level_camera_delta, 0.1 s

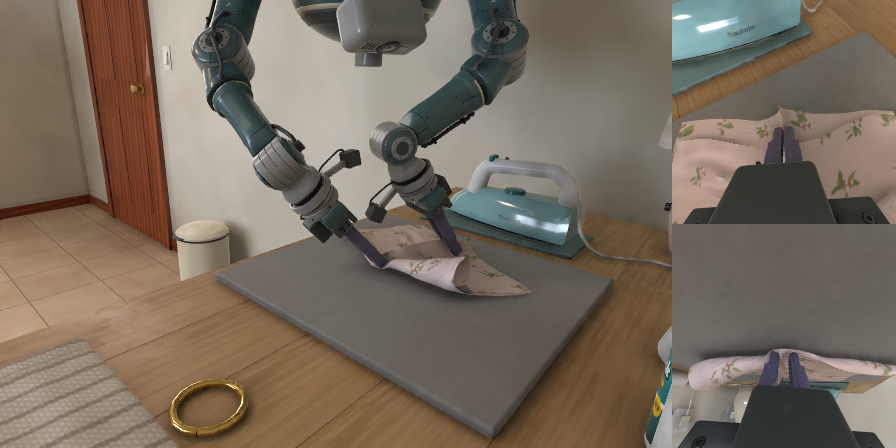R 71 289 660, 64 72 27, -39 0 92, 12. L 211 289 713, 54 81 23, 39 0 -92, 2. Camera 318, 1 33 94, 100 -2 0

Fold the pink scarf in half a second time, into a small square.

R499503501499500500495 L500503502500500501499
